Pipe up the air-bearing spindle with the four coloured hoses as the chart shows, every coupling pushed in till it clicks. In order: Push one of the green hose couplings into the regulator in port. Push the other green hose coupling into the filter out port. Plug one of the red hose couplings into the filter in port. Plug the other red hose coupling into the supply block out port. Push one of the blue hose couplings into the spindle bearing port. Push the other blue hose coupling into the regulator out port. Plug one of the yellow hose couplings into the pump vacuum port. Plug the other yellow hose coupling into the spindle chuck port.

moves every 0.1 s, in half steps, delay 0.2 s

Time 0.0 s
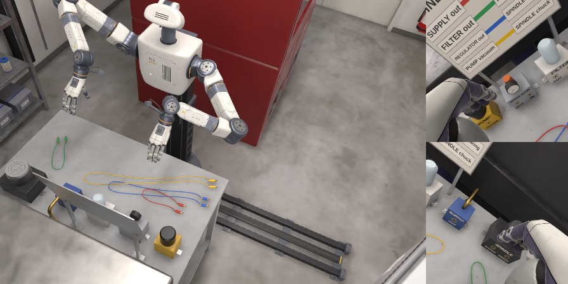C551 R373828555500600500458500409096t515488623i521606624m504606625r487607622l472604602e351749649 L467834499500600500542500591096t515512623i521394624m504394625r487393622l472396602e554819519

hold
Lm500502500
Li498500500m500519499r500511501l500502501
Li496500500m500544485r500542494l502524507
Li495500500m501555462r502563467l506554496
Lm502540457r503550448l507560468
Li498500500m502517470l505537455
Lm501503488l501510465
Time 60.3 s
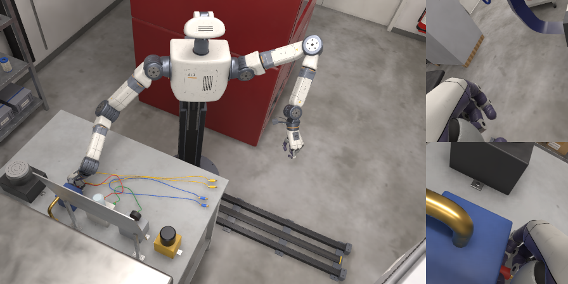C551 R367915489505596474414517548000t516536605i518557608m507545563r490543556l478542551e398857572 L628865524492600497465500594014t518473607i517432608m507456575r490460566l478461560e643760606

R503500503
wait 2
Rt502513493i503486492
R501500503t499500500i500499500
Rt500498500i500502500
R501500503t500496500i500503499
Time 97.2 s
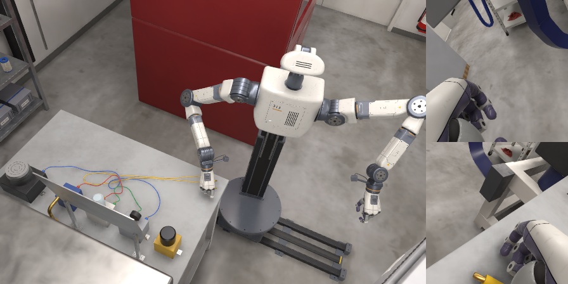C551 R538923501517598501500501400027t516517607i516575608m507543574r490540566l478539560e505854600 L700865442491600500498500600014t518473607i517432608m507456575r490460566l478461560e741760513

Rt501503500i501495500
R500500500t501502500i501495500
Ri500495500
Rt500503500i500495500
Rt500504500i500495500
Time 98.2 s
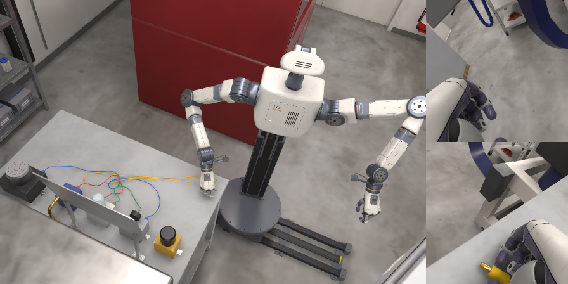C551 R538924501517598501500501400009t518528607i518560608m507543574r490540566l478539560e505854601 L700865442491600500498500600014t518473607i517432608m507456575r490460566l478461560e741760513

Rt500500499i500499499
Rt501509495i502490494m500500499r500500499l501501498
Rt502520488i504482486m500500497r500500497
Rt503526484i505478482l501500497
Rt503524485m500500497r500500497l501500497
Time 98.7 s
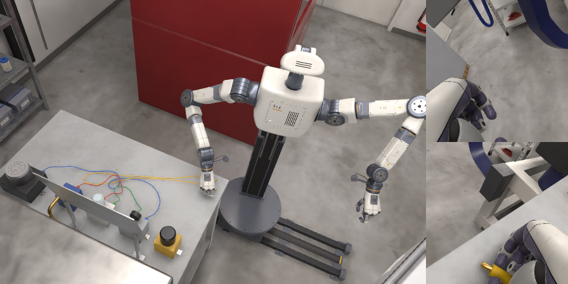C551 R538924501517598501500501400004t518531606i519556608m507543574r490540566l479539559e505854601 L700865442491600500498500600014t518473607i517432608m507456575r490460566l478461560e741760513

Rt503524485i505476481m500500497r500500497
Rm500500497r500500497l500500498
Rm500500497r500500497l500500498
hold
R497486497i506475480m500500497r500501497l500501498
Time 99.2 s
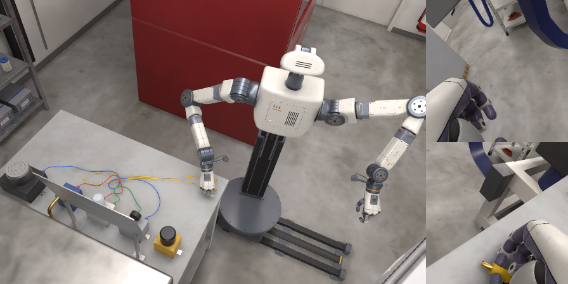C551 R538924501517598501500501400000t518535606i519556608m507544569r490540561l479540555e505854601 L700865442491600500498500600014t518473607i517432608m507456575r490460566l478461560e741760513

R494468494
R481452481501514498500m500500497l500501498
R470444466501534496500
R460450456502554494500m500501498r500501499l500501499
R460462456504560495500
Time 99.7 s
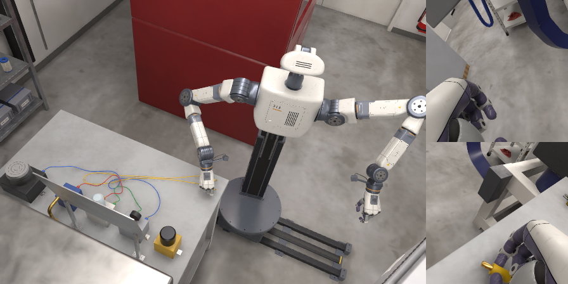C551 R536919499518598501498501400000t517535606i519556608m507544565r490541557l478541552e504852600 L700865442491600500498500600014t518473607i517432608m507456575r490460566l478461560e741760513

R463474459505562493500
R463480461503564492500m500501500r499501499
R463486461503564492500
R465488462502564494500
R465490462500564494500e558550444
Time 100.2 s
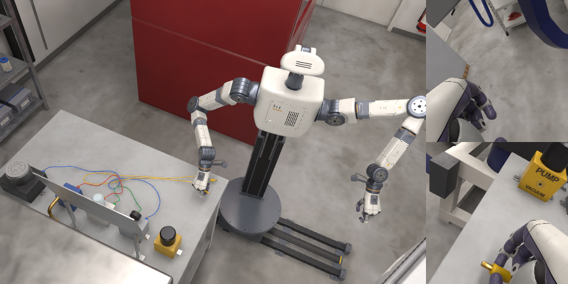C551 R527910489522597494453505412001t517535606i519556608m507545563r490542556l478542551e516865596 L700865442491600500498500600014t518473607i517432608m507456575r490460566l478461560e741760513

R468492463498562493500
R467494463498562493500
R467494461498562495500
R465494460498564495500
R468496459498564495500
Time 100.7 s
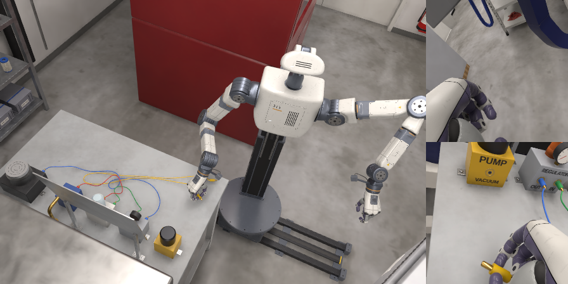C551 R519907480522596482416509447001t517535606i519556608m507545563r490542556l478542551e530877584 L700865442491600500498500600014t518473607i517432608m507456575r490460566l478461560e741760513

R466498458498562495500e541516415
R467498456498562495500e524508415
R463500455495562496500e504498417
R462502451495562496500e494492415
R459506443494558498500e485482412
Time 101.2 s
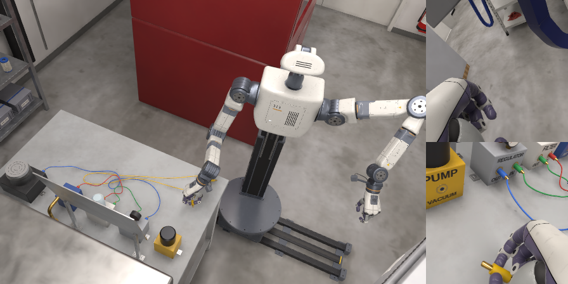C551 R511907469514594470401514495001t517535606i519556608m507545563r490542556l478542551e541882564 L700865442491600500498500600014t518473607i517432608m507456575r490460566l478461560e741760513

R453508435494554498500e478476405
R456510438496538499500e470472424
R467510450e471476445
R480508472t504523485i507475478r500501500
R491504488500500500500
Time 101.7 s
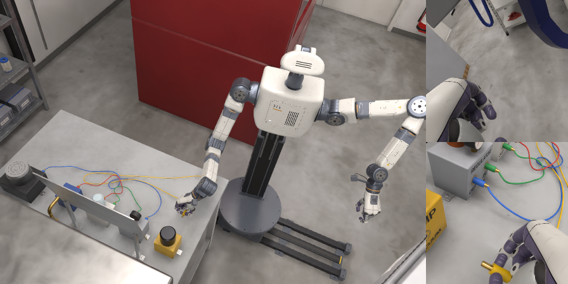C551 R501908455501593462409517538001t517535606i519556608m507545563r490542556l478542551e538878544 L700865442491600500498500600014t518473607i517432608m507456575r490460566l478461560e741760513

hold
hold
hold
R496504492505500498500
R491510482510498495500
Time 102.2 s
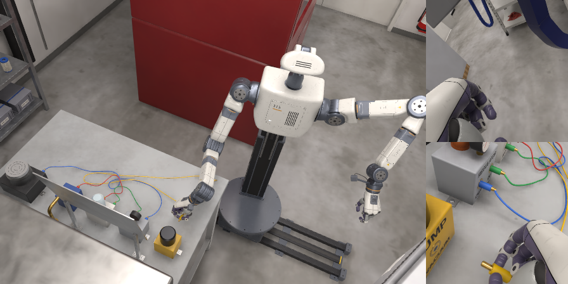C551 R498909451501593462410517540001t518535606i519556608m507545563r490543556l478542551e535876540 L700865442491600500498500600014t518473607i517432608m507456575r490460566l478461560e741760513

R483516464518496491500
R479520452523496489500
R475518445519496490500
R476516447511498493500
R480510459
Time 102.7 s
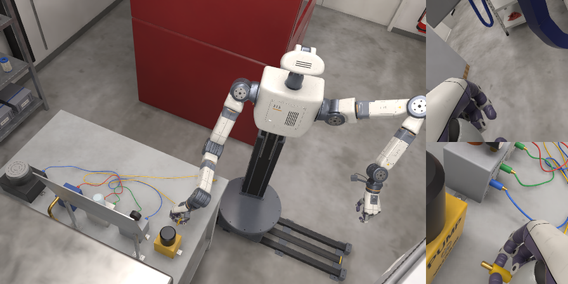C551 R496912446506596472410517540001t518535606i519556608m507545563r490543556l478542551e534872530 L700865442491600500498500600014t518473607i517432608m507456575r490460566l478461560e741760513

R487504472502500501500
R491500482
R494500487500500500500
R497500490
R497500490
